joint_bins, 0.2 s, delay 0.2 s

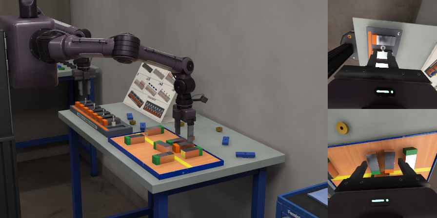R joints 97 52 -120 72 -68 12 -67, 538 -412 55, 0 0 -100, -4 -100 0, 91. L joints 116 69 -131 118 -71 0 46, 395 318 89, 0 0 -100, 100 0 0, 29. Torso joints 790. Base. Camera -493 -2098 744, 47 84 -28, 87 -49 0

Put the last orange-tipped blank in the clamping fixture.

127 127 128 124 128 129 126 212 128 128 128 128 128 128 128 66 128 128 128 128
